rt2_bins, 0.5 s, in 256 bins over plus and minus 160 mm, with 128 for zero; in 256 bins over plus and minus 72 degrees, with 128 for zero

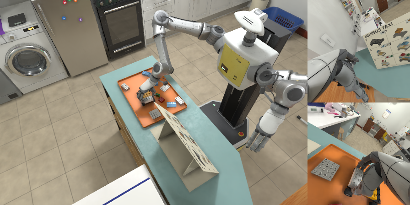R 671 -136 56, 1 5 -100, 100 -10 0, 57, tips 12 13 134, 26 86 135, 8 86 135, -12 46 60. L 424 460 290, 0 0 -100, -91 -42 0, 104, tips 9 10 133, 25 -112 135, 6 -113 135, -11 -113 131. Base. Camera 977 633 1089, -25 -55 -79, -88 47 -5

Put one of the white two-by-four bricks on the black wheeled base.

0 128 128 130 128 128 128 105 125 94 135 130 146 131 129 144 132 128 128 128 128 128 128 128 128 128 0 128 128 128 128 128 128 128 128 128 128 128 128 128 128 128
